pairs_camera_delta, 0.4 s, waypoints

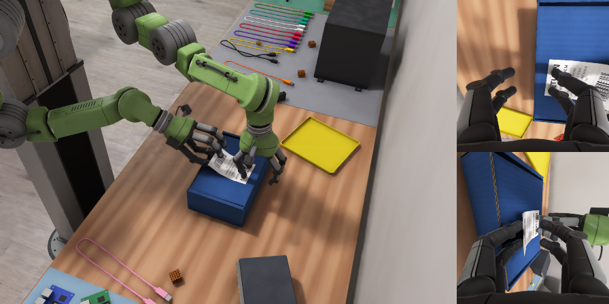R -31 2 1072, 84 49 25, 50 -48 -72, 26, tips 18 -22 145, 18 19 146, -18 20 146, -18 -23 147. L 82 54 1054, 6 71 70, -92 -23 31, 59, tips 18 37 147, 18 -38 147, -18 -38 146, -18 36 146. Base. Camera 891, 3 -69 -72

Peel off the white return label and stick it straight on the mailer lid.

R: position x=+1 y=+1 z=+0 rotation rx=+0.0 ry=-0.1 rz=+0.1 grip=-26 thumb thumb_x=+1 thumb_y=+21 thumb_z=-9 index index_x=+0 index_y=-32 index_z=-16 middle middle_x=+0 middle_y=-31 middle_z=-16 ring ring_x=+0 ring_y=+34 ring_z=-16 | L: position x=-2 y=+10 z=+14 rotation rx=-0.1 ry=+0.5 rz=-0.7 grip=+3 thumb thumb_x=+0 thumb_y=+2 thumb_z=+1 index index_x=+0 index_y=+0 index_z=+0 middle middle_x=+0 middle_y=+0 middle_z=+0 ring ring_x=+0 ring_y=+9 ring_z=+2 | base forward=+0 left=+0 turn_left=+0.0
